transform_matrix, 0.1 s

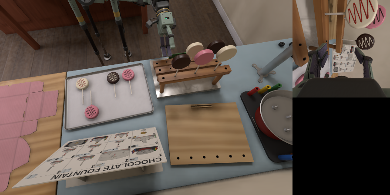R 728 392 195, 94 1 -35, 35 9 93, 79. Base. Camera 1156 246 694, -40 2 -92, 14 99 -4
matrix: -0.044 0.351 0.935 0.728 0.996 0.089 0.014 0.392 -0.078 0.932 -0.354 0.195; gripper: 0.079
base: 0.000 0.000 0.000

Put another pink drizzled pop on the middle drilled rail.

matrix: -0.053 0.525 0.850 0.743 0.996 0.086 0.009 0.330 -0.069 0.847 -0.527 0.181; gripper: 0.078
